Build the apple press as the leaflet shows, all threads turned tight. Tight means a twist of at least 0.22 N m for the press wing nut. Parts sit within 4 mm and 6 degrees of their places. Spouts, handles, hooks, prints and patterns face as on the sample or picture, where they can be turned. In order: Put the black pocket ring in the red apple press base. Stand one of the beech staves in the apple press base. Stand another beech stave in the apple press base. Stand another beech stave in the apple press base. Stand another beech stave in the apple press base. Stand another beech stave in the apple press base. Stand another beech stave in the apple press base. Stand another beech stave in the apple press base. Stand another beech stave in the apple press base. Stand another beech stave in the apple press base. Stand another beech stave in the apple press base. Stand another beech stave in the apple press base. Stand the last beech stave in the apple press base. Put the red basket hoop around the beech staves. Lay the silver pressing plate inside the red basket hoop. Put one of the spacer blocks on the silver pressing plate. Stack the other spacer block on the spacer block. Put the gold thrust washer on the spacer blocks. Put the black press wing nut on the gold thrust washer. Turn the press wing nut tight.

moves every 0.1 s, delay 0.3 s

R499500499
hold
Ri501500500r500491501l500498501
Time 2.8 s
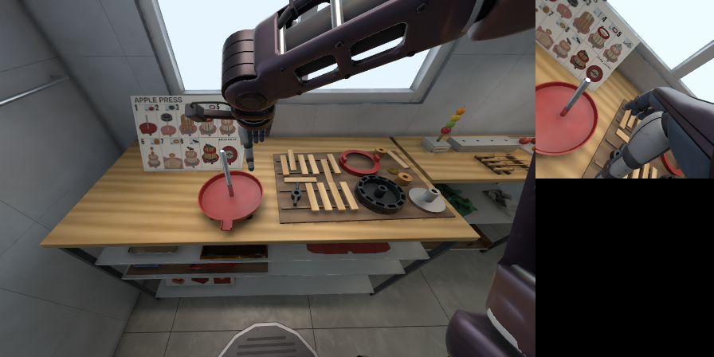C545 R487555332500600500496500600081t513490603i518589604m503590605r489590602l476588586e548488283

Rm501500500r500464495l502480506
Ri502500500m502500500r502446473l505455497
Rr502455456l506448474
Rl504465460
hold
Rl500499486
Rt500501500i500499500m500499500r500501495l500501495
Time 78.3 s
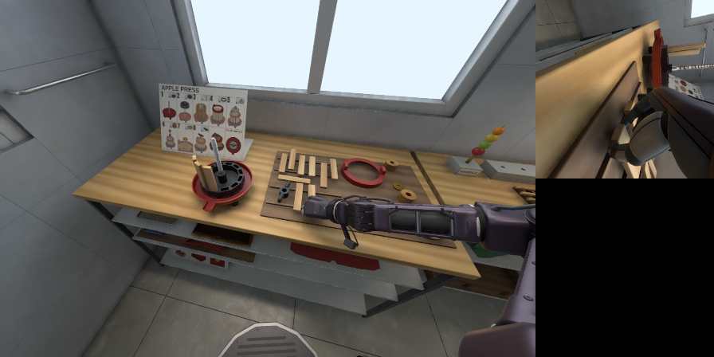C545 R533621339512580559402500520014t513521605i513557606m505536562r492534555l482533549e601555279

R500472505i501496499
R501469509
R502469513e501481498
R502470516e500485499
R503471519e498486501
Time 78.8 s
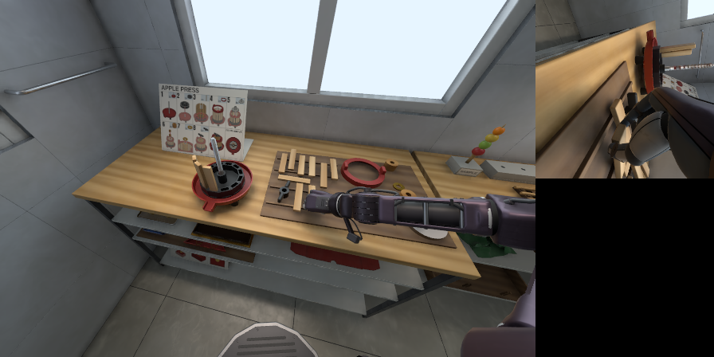C545 R533614340511580559402500519013t513521605i512556606m505536559r492534553l483533547e602549279

R503474522e496488504
R504477525e493488507
R503477523e495493506
R502472517
R501468509
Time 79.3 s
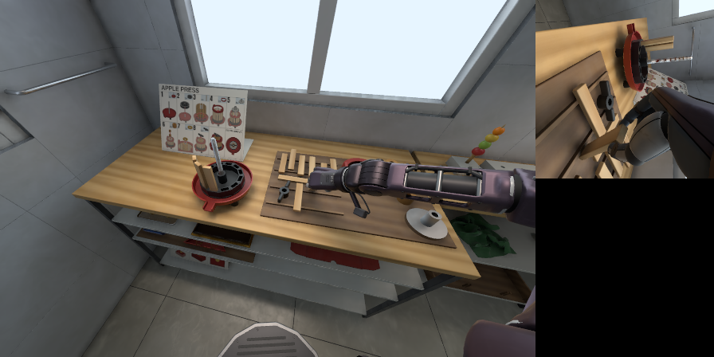C545 R535599349511580559402500519013t513521605i513556605m505536559r492534552l483533547e601541280

R500465503
R499472500
R499486499
hold
hold
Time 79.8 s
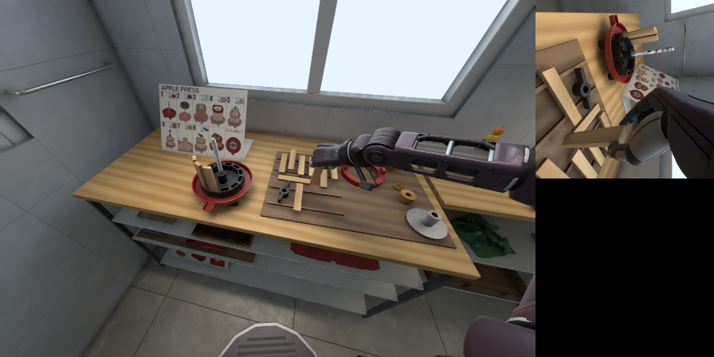C545 R536585356511580559402500519013t513521605i513556605m505536559r492534552l483533547e599536280

R482498497498497499500t501506499i501494499l500501500
R463496494495493499500t501509498i501491498m500500498r500501498l500501499
R449494492493490499500t501510498i501490498m500500497r500500498l500500498e476487525
R445494491492489500500i501490497r500500498l500500498e471487527
R444494491492489500500m500500497r500500498e469489527
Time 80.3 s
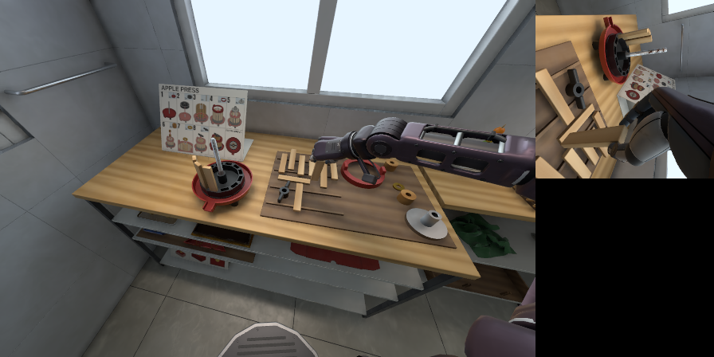C545 R534581356510580559402500518013t513521605i513556605m505536559r492534552l482533547e598534281

R443494490492488500500r500500498l500501498e465492528
R443494491492488500500e463494527
R444494491492489500500m500501498r500501498
R444494491492489500500
R443494491492488500500
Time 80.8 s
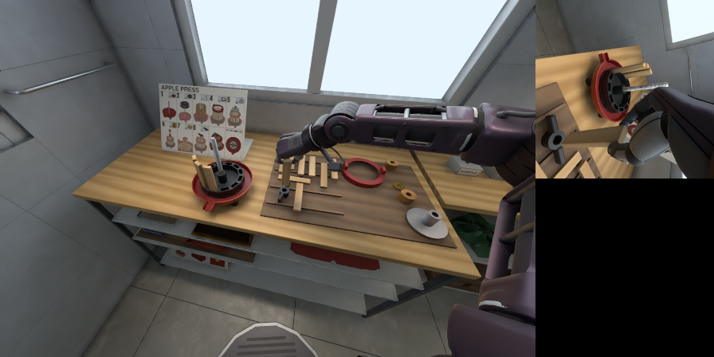C545 R507578352501588548400502499012t513521605i513555605m505536555r492534550l482534545e583528295

R443494491493488500500e453503521
R444495492493489500500i501491498r499501499l500501499e451504518
R449496497494491500500e452507515
R457498505495493500500e455512512
R470500514497495500500e462512508
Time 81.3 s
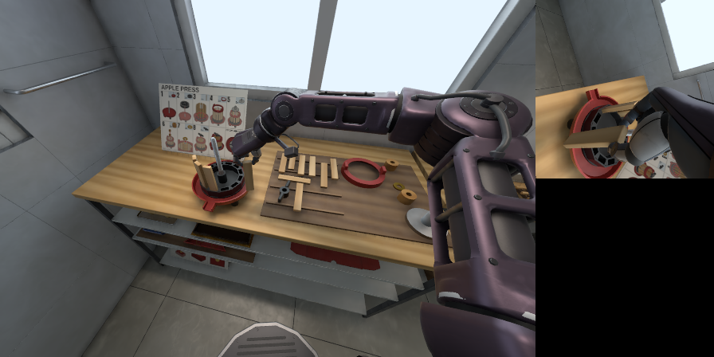C545 R479576347493594535402501478013t513521605i513555605m505537553r492535548l482534544e561528307

R483503519
R493502514
hold
hold
R500500499
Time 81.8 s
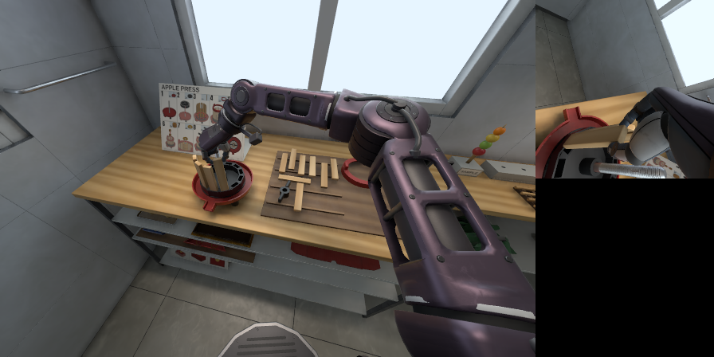C545 R460576351490596526406499467013t513521605i513556605m505537553r491536547l482535543e541533313

hold
hold
R500501499
R500502499
R500503499
